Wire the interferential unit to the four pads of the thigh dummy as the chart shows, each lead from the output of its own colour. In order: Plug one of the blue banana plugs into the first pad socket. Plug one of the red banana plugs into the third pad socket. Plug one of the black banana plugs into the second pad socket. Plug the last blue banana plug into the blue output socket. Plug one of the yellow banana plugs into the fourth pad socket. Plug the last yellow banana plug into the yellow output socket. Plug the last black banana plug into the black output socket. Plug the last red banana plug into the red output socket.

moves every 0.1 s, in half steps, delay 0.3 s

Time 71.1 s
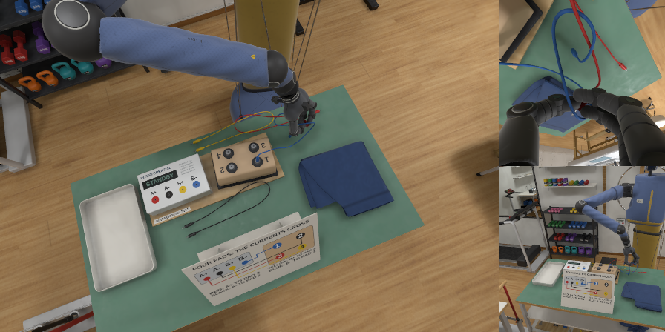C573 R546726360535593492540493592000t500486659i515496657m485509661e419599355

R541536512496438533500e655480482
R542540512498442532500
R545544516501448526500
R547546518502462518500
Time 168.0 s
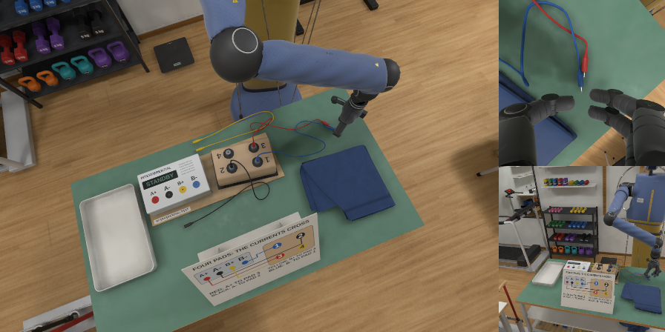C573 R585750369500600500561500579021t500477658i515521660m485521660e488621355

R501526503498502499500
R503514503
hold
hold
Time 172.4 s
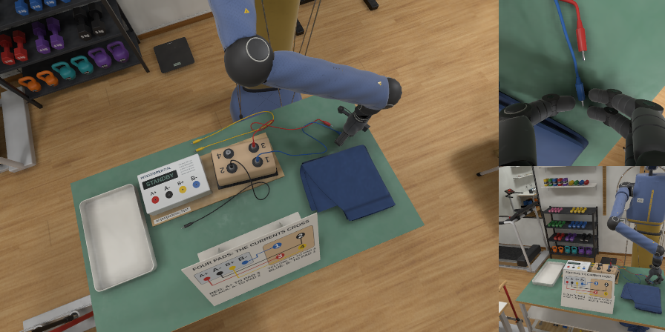C573 R593759362500600500571500571020t500478658i515520660m485520660e495629358

R502452501
R501440498
R501436496
R501444496
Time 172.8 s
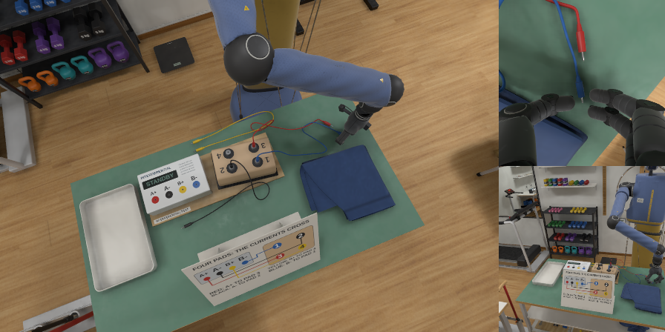C573 R593754362500600499571500571021t500478658i515521660m485521660e494625357

R503466497
R502488501
hold
hold
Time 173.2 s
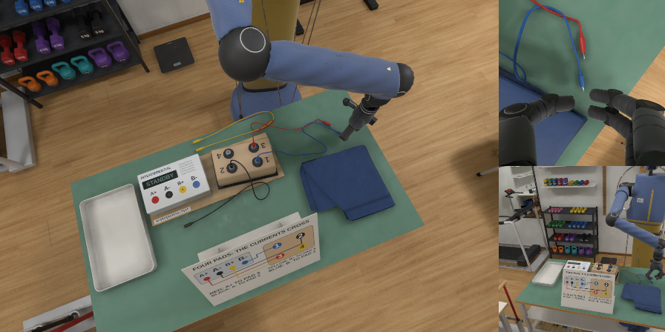C573 R593743361501600499571500571021t500478658i515521660m485521660e493619355

hold
R493508508500496500500
R484520513500490500500
R472540523500478500500
R465552529502468501500e482520502
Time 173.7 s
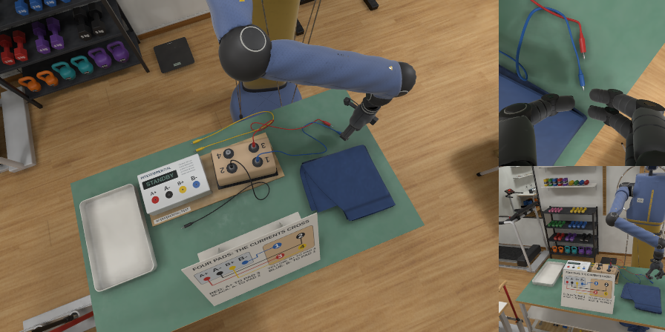C573 R593744362500600500570500572021t500478658i515521660m485521660e493619355

R473554524500474500500e492520503
R487544512500484500500
R497536507500492500500
R500528504
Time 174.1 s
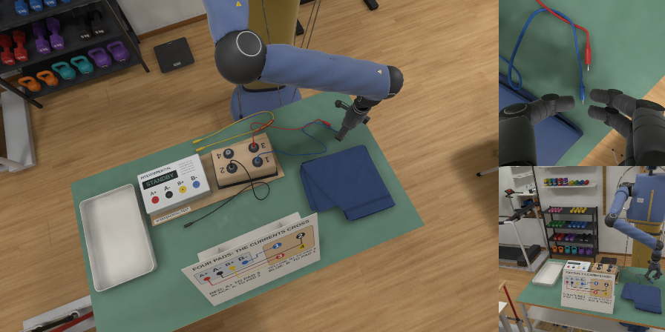C573 R587752366500600500557500582021t500478658i515521660m485521660e490623355

R501518503
R501508503
R501502503
hold
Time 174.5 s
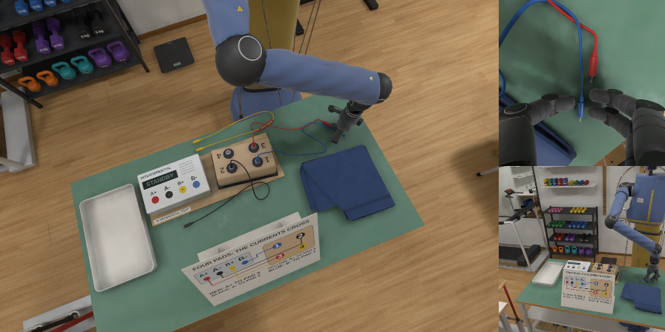C573 R586760367500600500553500585021t500478658i515521660m485521660e490627357

Rt500500501
Rm500501501
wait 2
Rt500505500i500495500m500496500
Rm500495500
hold
Rt500503501i500496501m500496501
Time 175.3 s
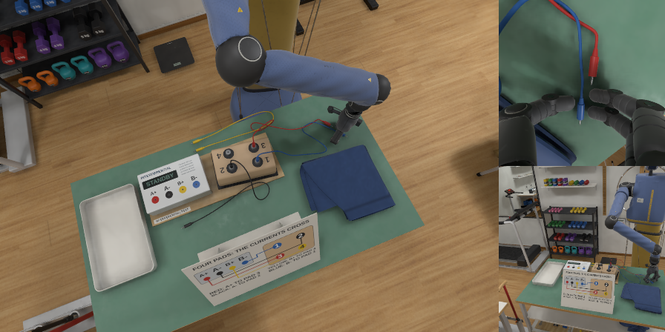C573 R586761367500600500553500585020t500478658i515521660m485520660e490627357

Ri500496501m500496501
Rt500503500i500495500m500496500
Rt500499500i500495500m500499500
Ri500495500m500501500
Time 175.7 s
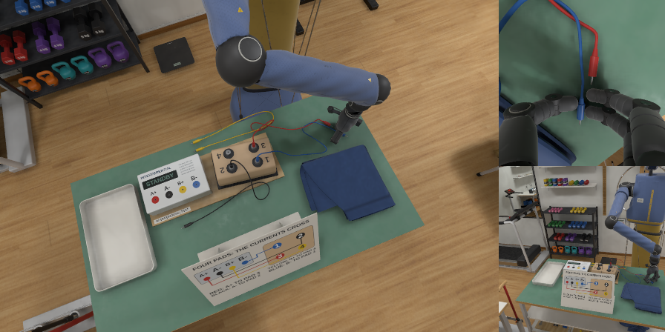C573 R586760367500600500553500585009t500483658i515515660m485515660e490627357

Ri500495500
Ri500495500
Ri500495500
Ri500495500
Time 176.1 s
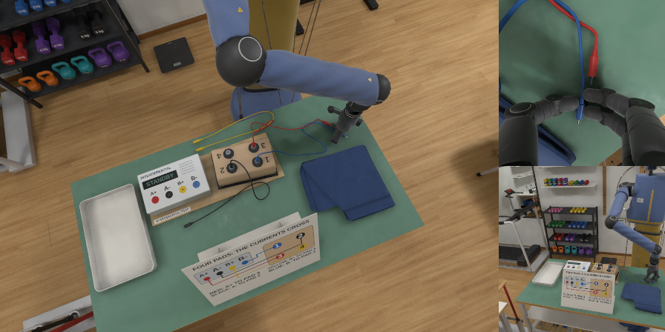C573 R586761367500600500553500585006t500483658i515510660m485514660e490627357

Rt500503499i500498499m500498499
Rt500510496i500494496m500493497
Rt500516492i500490493m500488494
Rt500517490i500488492m500486493
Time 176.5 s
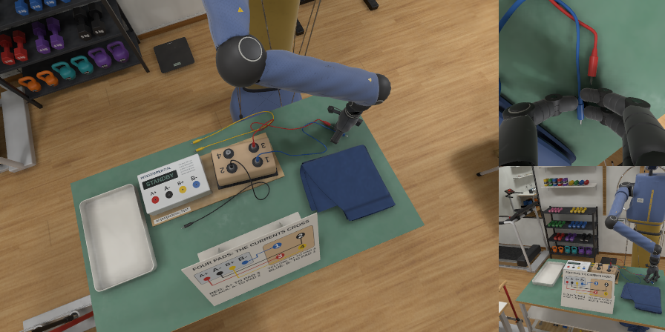C573 R586761367500600500553500585005t500483658i515506660m485514660e490627357

R500496500t500515491i500488493
R500490500i500488493
R499482502i500489494m500486494
R501472503t500510494i500491495m500489495
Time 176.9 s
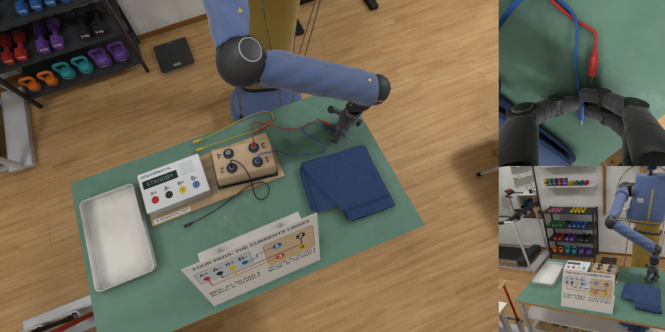C573 R586761367500600500553500585000t500487657i515505659m485514659e490627357

R501464503
R501456503
R501464503t500511494
R502480501
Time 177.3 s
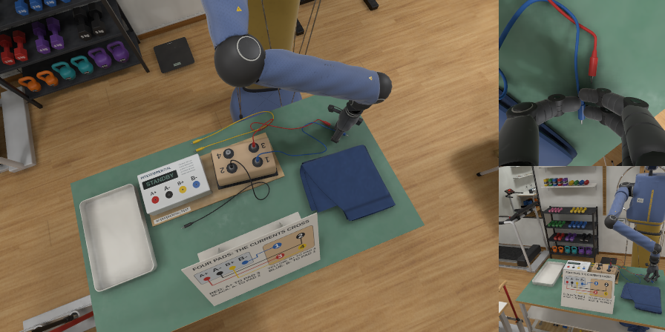C573 R586755367500600500553500585000t500487657i515504659m485514660e489624356

hold
Rm500488494
hold
hold
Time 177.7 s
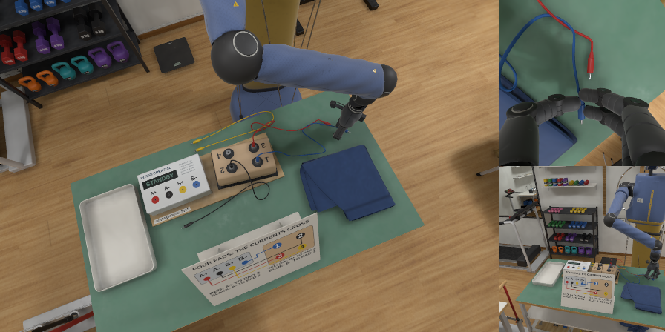C573 R586751367500600500553500585000t500487657i515504659m485514660e489621355

hold
hold
hold
hold
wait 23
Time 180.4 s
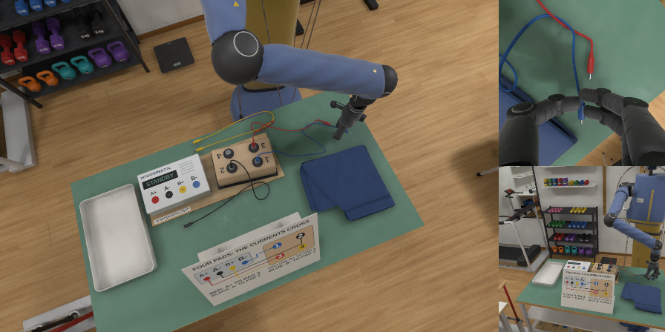C573 R586751367500600500553500585000t500487658i515504659m485513660e489621355

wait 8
R496478499
R490452494500502500500t500510495i500492496m500489495e483466489
R481418488498508495500m500490495e456448481
R474392483497516490500t500509495i500493496e432442477
R470378478496526483500e406444478
R468376472494538476500t500510494i500492495e387442481
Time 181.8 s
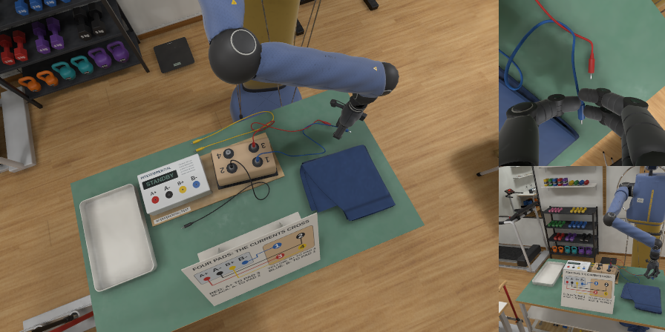C573 R584742365502600499555500583000t500487658i515504660m485513661e484615352

R464388471495546468500t500511494m500489494e367448489
R460400469497550464500e350472499
R457414466500548461500t500510494e339500512
R456430464503544460500e336520524
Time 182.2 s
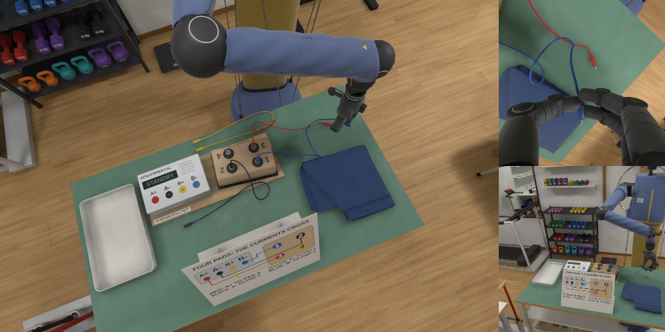C573 R578719360514599494571494570000t500487658i515504660m485513661e461602349

R453442460507542460500e335536536
R451452459510540459500e333544548
R447458460512538459500e339548559
R441466458514538458500e339554572
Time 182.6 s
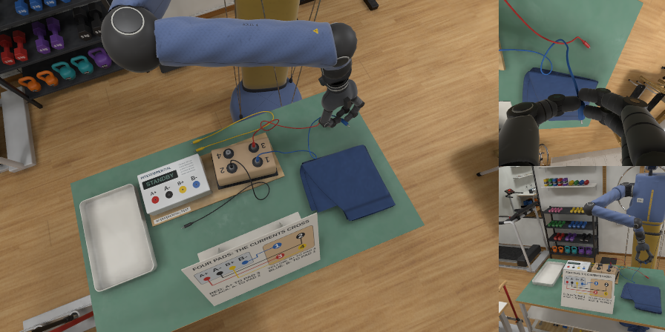C573 R568701351540590484586468539000t500487658i515504660m485513661e428604353

R437472454517538457500e345558583
R425480449520538454500e345562598
R416486446523538453500e354560608
R405494441528540451500e364558616
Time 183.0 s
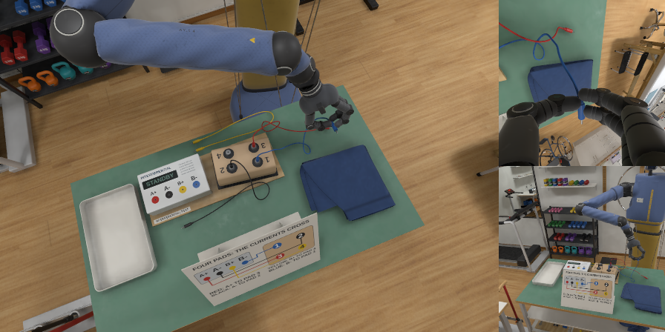C573 R557693343557579479582444514000t500487658i515504660m485513661e397613366

R400500442532540450500e379550616
R395504444534540451500e395544614
R395504446535538454500e412534605
R393504449535538454500e424528599
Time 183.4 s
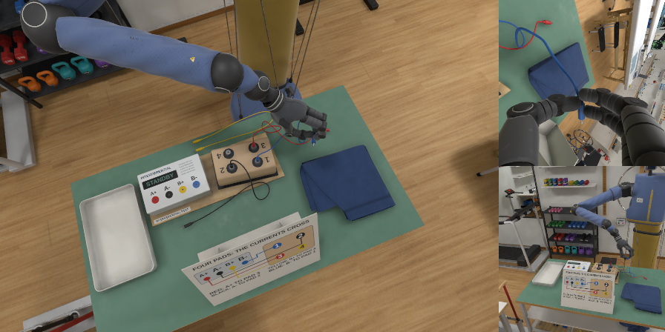C573 R539690331574562473559422481000t500487658i515504660m485513661e370623388

R392504451538538453500e434522592
R389506459540538453500e442518587
R385508464542538454500e448514583
R382510471541536456500
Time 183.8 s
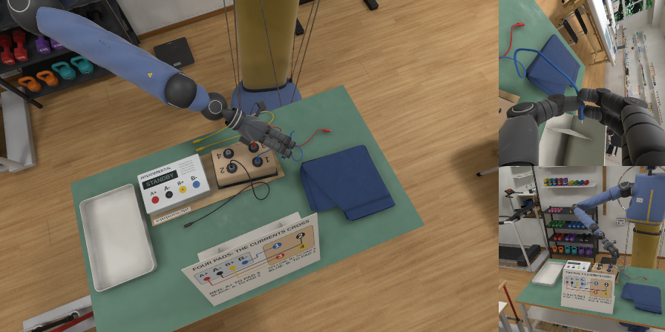C573 R517691319583544465521418447000t500487658i515504660m485513661e354628408

R380512477540534453500
R376512482540534453500
R373516489541532451500e465502572
R374520493538528448500e471502564
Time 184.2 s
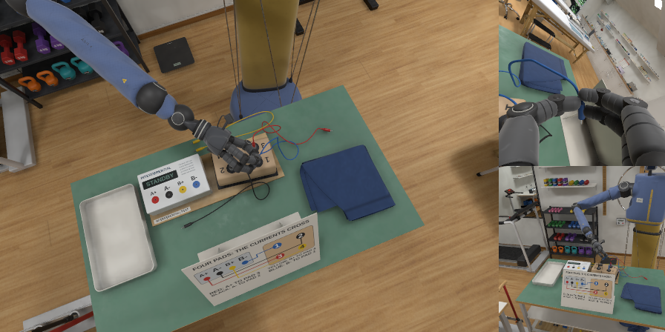C573 R492692312584529454480438424000t500487658i515504660m485513661e344630425

R376526499536524447500
R382540499532520450500
R399556499525514458500
R419574498517510468500
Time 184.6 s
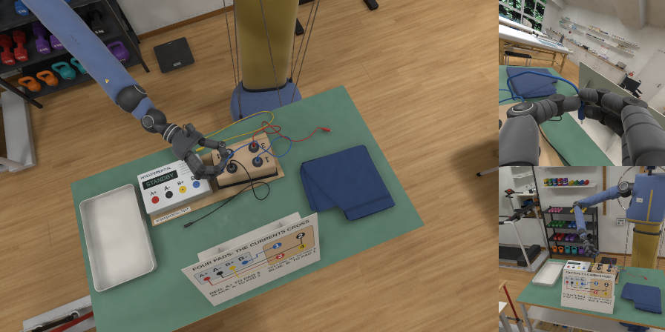C573 R462696309580513442444480419000t500487658i515504660m485513661e337630439

R436586499510508480500
R455586500504506489500e525554497
R477572499
R493552502
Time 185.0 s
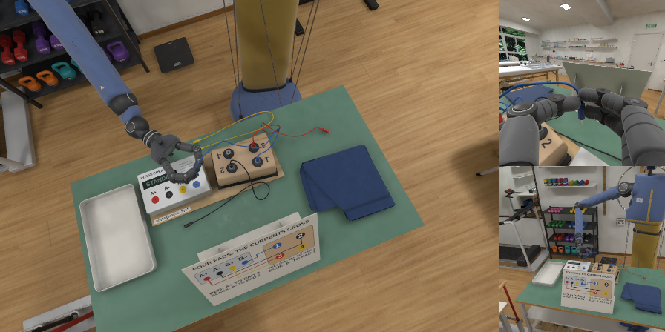C573 R445707308578503437437504422000t500487658i515504660m485513661e338639444

R501536503t500509495i500493496m500490495
R503520503t500507496i500495497m500492496
hold
hold
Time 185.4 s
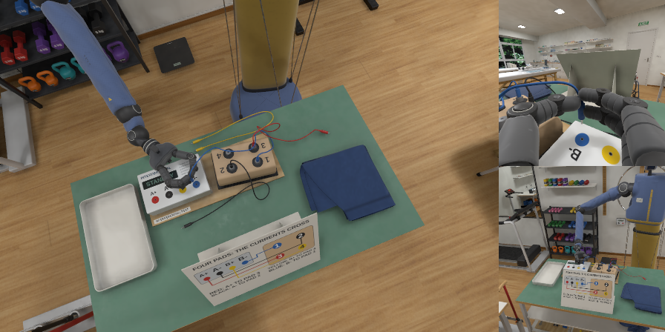C573 R439722308577501436436507423000t500487658i515504660m485513661e342646443

R501496503
hold
hold
hold
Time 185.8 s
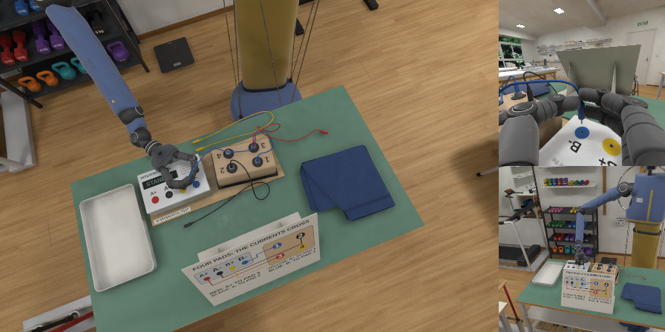C573 R440723308577501436436507424000t500486658i515504660m485514661e343647443

hold
R502494501
hold
hold
R503496503
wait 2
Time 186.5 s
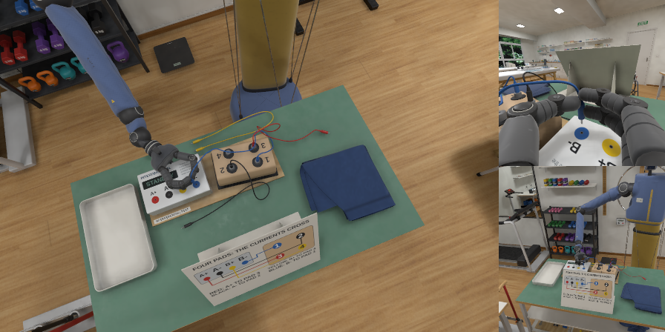C573 R440723308577501436436507424000t500486658i515504660m485514661e343647443

hold
R501498503t500508495i500493496m500491495
R501502503501500498500t500512493i500490494m500488494
R502506501501500496500i500491494
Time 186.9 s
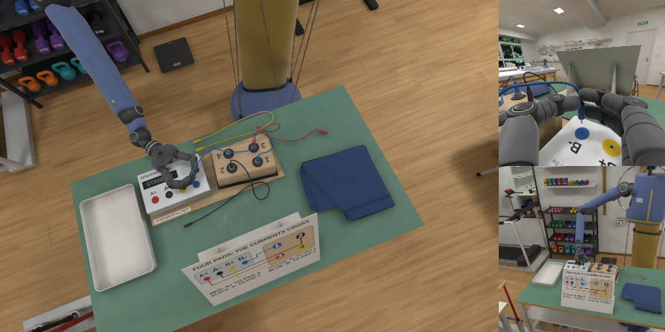C573 R440723308577501436436507424000t500486658i515504660m485514661e343647443

R504508501
R504508501
R502508501
R502508501
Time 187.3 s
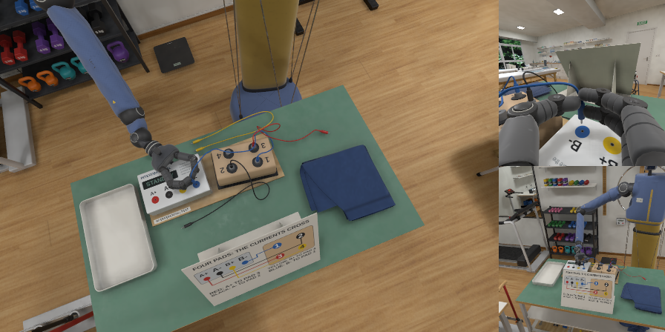C573 R440725308577500436436509424000t500487658i515504660m485513661e344648443

R504508501
R503508503
R501508503
R501506503
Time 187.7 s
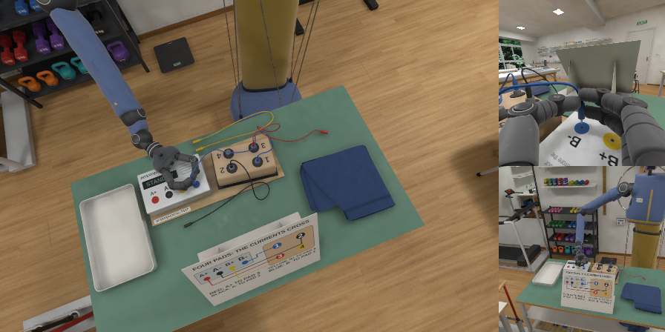C573 R440727307577500436436509424000t500487658i515504660m485513661e345650442

R501506503
R501506503
R504506501
R504508501t500513493i500490494m500487494
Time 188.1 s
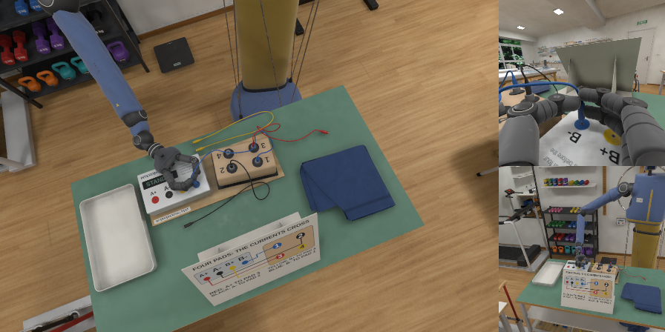C573 R440729307577500436436509424000t500487658i515504660m485513661e345652442

R503512503t500514491i500489493m500486492
R503514503t500516490i500488492m500485492
R503514503t500517489i500487491m500484491
R503516503
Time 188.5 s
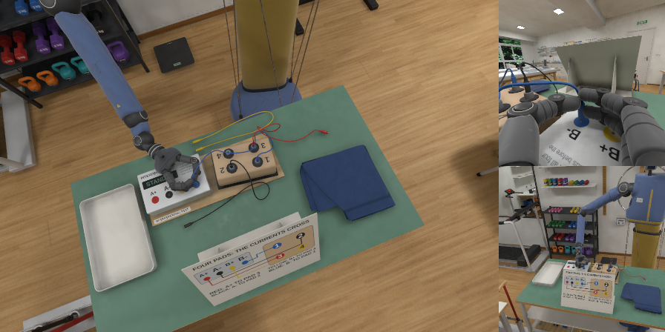C573 R440731307577500436436509424000t500487658i515504660m485513661e346653442

R503520503
R501522503
R501496503
hold
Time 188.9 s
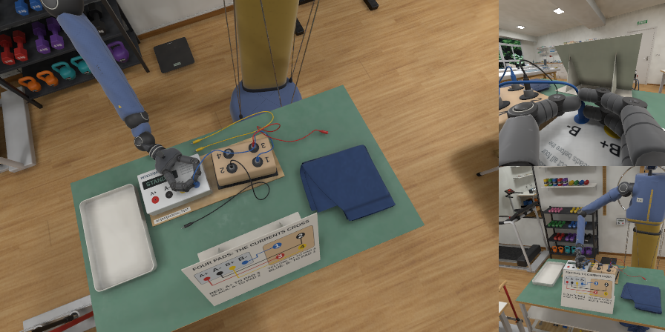C573 R440733307577502436436508424000t500487658i515503660m485513661e347654442

hold
hold
hold
hold
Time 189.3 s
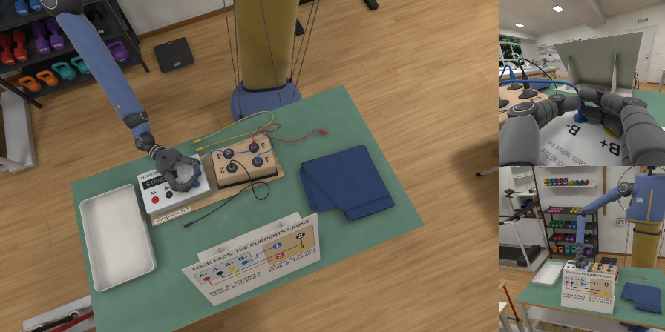C573 R440732307576502436436509424000t500487658i515503660m485513661e346653442

R503500503
R503502503
hold
R501504503
hold
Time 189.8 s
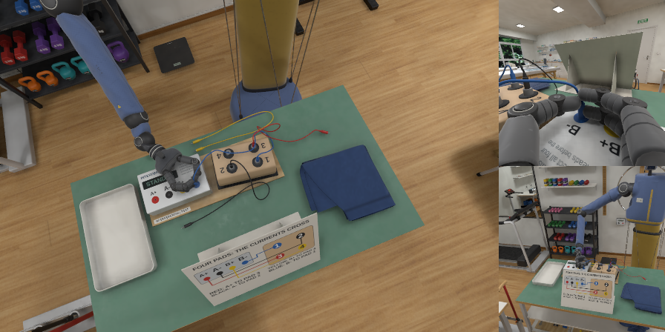C573 R440732307577501436436508424000t500487658i515503660m485513661e347653442

hold
hold
R501498503
R501494503
R501492503
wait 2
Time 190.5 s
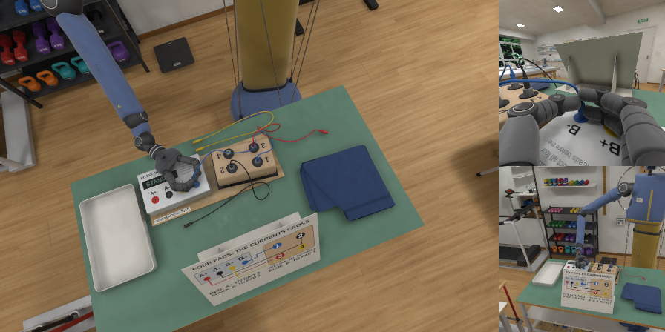C573 R440732307577502436436509424000t500487659i515503660m485513661e347653442

Rt500515490i500490493m500486492
Rt500505496i500501497m500494496
Rt500495499i500512500m500504499
R503494503t500491500i500517500m500508499
Rt500490501i500516501m500509500
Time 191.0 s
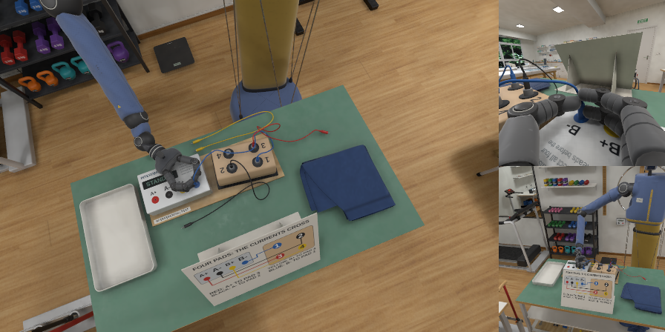C573 R440732307577501436436509424000t500487659i515504660m485513661e346653442

Rt500494501i500509501m500506501
Rt500498500i500503500m500502500
hold
Ri500499500m500499500
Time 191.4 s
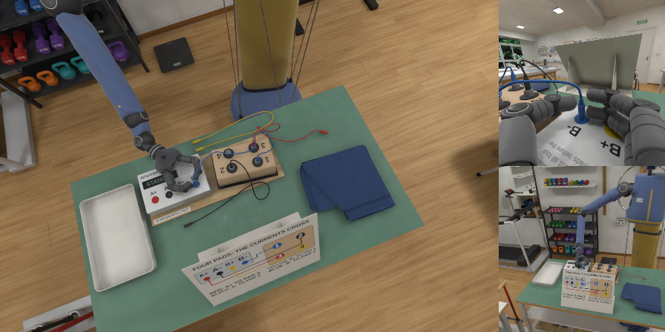C573 R440732307577501436436509424020t500478659i515520660m485521660e347654442

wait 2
R494490509
R485482516
R475470531
R474458545
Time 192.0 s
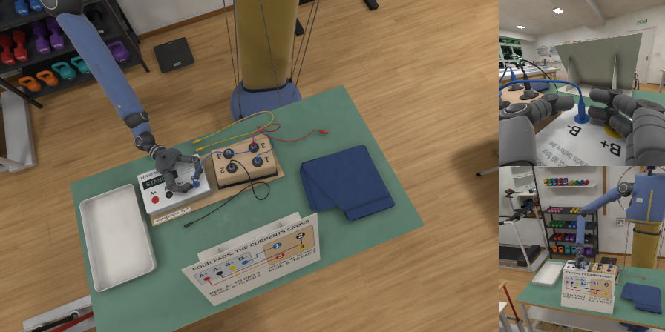C573 R439731308577501436436509424021t500477658i515521660m485521660e346653443

R481442565501496503500
R493432579500488504500e453420531
R506444571497472514500e463420511
R519462557491456522500e480438492
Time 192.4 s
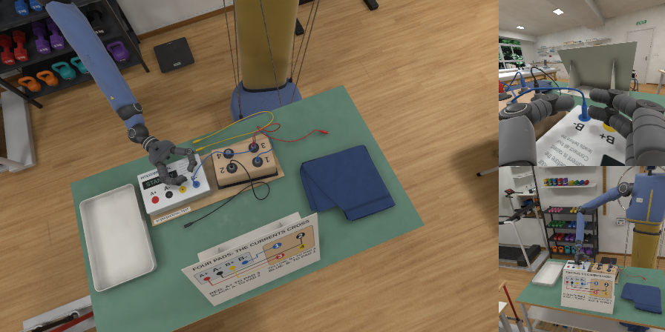C573 R434723317577502436436509423021t500477658i515521660m485521660e339643450

R521478545487448527500e492454477
R519490540483448528500e497460469
R512496539479454531500e499460465
R509500538479462537500e495448470
